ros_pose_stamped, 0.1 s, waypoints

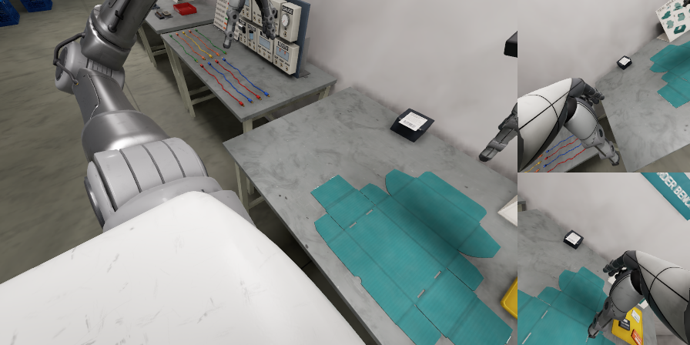R 620 56 400, 0 -1 -100, 100 0 0, 104, tips 9 -10 133, 25 112 135, 7 113 135, -11 113 131. L 389 552 464, 0 -1 -100, -100 0 0, 104, tips 9 10 133, 25 -112 135, 7 -113 135, -11 -113 131. Base. Head 56 52. Camera 90 72 665, 34 50 -80, 83 -56 0
right_pose: {position: {x: 0.6203, y: 0.0564, z: 0.3999}, orientation: {x: 0.707, y: 0.707, z: -0.002, w: 0.003}}
right_gripper: {position: 0.1037}
right_thumb: {thumb_x: 0.0088, thumb_y: -0.0100, thumb_z: 0.1331}
right_index: {index_x: 0.0249, index_y: 0.1122, index_z: 0.1349}
right_middle: {middle_x: 0.0065, middle_y: 0.1127, middle_z: 0.1353}
right_ring: {ring_x: -0.0114, ring_y: 0.1131, ring_z: 0.1313}
left_pose: {position: {x: 0.3895, y: 0.5523, z: 0.4643}, orientation: {x: 0.707, y: -0.707, z: 0.003, w: 0.001}}
left_gripper: {position: 0.1037}
left_thumb: {thumb_x: 0.0088, thumb_y: 0.0099, thumb_z: 0.1331}
left_index: {index_x: 0.0249, index_y: -0.1125, index_z: 0.1348}
left_middle: {middle_x: 0.0065, middle_y: -0.1126, middle_z: 0.1353}
left_ring: {ring_x: -0.0114, ring_y: -0.1133, ring_z: 0.1313}
base: {forward: 0.0000, left: 0.0000, turn_left: 0.000}
head: {pan: 0.979, tilt: 0.916}

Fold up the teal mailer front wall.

right_pose: {position: {x: 0.6224, y: 0.0543, z: 0.3989}, orientation: {x: 0.707, y: 0.707, z: -0.001, w: 0.000}}
left_pose: {position: {x: 0.3919, y: 0.5503, z: 0.4652}, orientation: {x: 0.707, y: -0.707, z: 0.000, w: 0.001}}
base: {forward: -0.0011, left: 0.0011, turn_left: 0.003}
